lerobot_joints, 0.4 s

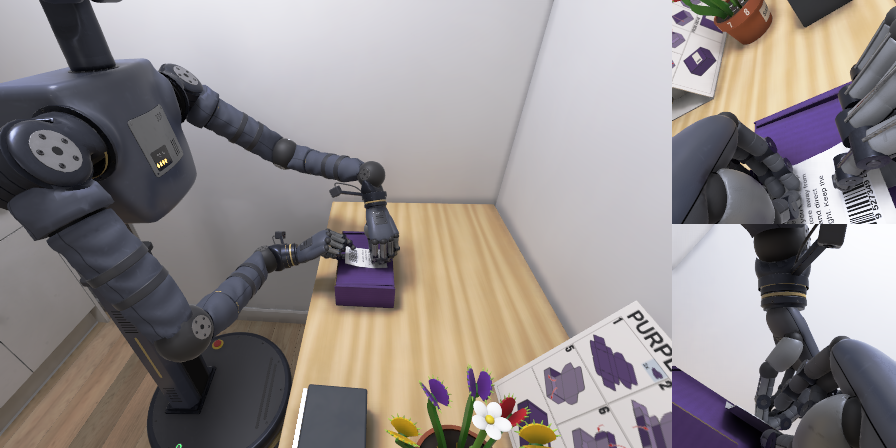R joints 26 13 -86 87 -73 -75 106, 499 48 101, 86 10 -50, 50 5 87, 9, tips 14 29 125, 16 62 125, 7 43 70, -10 40 65, -22 40 58. L joints 45 19 -50 72 70 -67 -45, 569 38 86, -2 -1 -100, -24 97 -1, 0, tips 16 -41 122, 20 -54 124, 4 -57 123, -12 -61 121, -28 -63 109. Torso joints 788. Base. Camera 511 -621 660, -5 82 -57, 100 3 -4
{"right_j1.pos": 26.2, "right_j2.pos": 13.4, "right_j3.pos": -86.0, "right_j4.pos": 86.7, "right_j5.pos": -73.2, "right_j6.pos": -74.7, "right_j7.pos": 105.7, "right_grip.pos": 10, "right_thumb_x.pos": 14.4, "right_thumb_y.pos": 28.5, "right_thumb_z.pos": 124.5, "right_index_x.pos": 15.9, "right_index_y.pos": 61.9, "right_index_z.pos": 124.9, "right_middle_x.pos": 6.6, "right_middle_y.pos": 43.4, "right_middle_z.pos": 70.3, "right_ring_x.pos": -9.9, "right_ring_y.pos": 40.2, "right_ring_z.pos": 64.7, "right_little_x.pos": -21.8, "right_little_y.pos": 39.8, "right_little_z.pos": 58.0, "left_j1.pos": 45.4, "left_j2.pos": 18.7, "left_j3.pos": -49.8, "left_j4.pos": 71.7, "left_j5.pos": 70.1, "left_j6.pos": -66.5, "left_j7.pos": -44.7, "left_grip.pos": 0, "left_thumb_x.pos": 15.7, "left_thumb_y.pos": -40.8, "left_thumb_z.pos": 122.3, "left_index_x.pos": 20.5, "left_index_y.pos": -54.5, "left_index_z.pos": 123.6, "left_middle_x.pos": 4.2, "left_middle_y.pos": -56.6, "left_middle_z.pos": 123.5, "left_ring_x.pos": -12.2, "left_ring_y.pos": -61.0, "left_ring_z.pos": 121.5, "left_little_x.pos": -27.7, "left_little_y.pos": -63.0, "left_little_z.pos": 109.4, "t1.pos": 787.5, "forward.pos": 0.0, "left.pos": 0.0, "turn_left.pos": 0.0}

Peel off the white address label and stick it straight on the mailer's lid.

{"right_j1.pos": 25.6, "right_j2.pos": 14.2, "right_j3.pos": -86.8, "right_j4.pos": 90.5, "right_j5.pos": -71.2, "right_j6.pos": -75.9, "right_j7.pos": 102.7, "right_grip.pos": 12, "right_thumb_x.pos": 14.7, "right_thumb_y.pos": 27.7, "right_thumb_z.pos": 124.5, "right_index_x.pos": 14.8, "right_index_y.pos": 64.4, "right_index_z.pos": 125.9, "right_middle_x.pos": 6.6, "right_middle_y.pos": 43.3, "right_middle_z.pos": 73.5, "right_ring_x.pos": -9.9, "right_ring_y.pos": 40.2, "right_ring_z.pos": 65.9, "right_little_x.pos": -20.8, "right_little_y.pos": 39.7, "right_little_z.pos": 59.2, "left_j1.pos": 44.9, "left_j2.pos": 18.5, "left_j3.pos": -50.1, "left_j4.pos": 70.6, "left_j5.pos": 69.9, "left_j6.pos": -66.2, "left_j7.pos": -45.2, "left_grip.pos": 11, "left_thumb_x.pos": 15.4, "left_thumb_y.pos": -34.9, "left_thumb_z.pos": 124.0, "left_index_x.pos": 20.6, "left_index_y.pos": -58.9, "left_index_z.pos": 125.3, "left_middle_x.pos": 4.1, "left_middle_y.pos": -59.8, "left_middle_z.pos": 125.3, "left_ring_x.pos": -12.2, "left_ring_y.pos": -61.1, "left_ring_z.pos": 121.5, "left_little_x.pos": -27.6, "left_little_y.pos": -63.1, "left_little_z.pos": 109.4, "t1.pos": 787.1, "forward.pos": 0.0, "left.pos": 0.0, "turn_left.pos": 0.0}
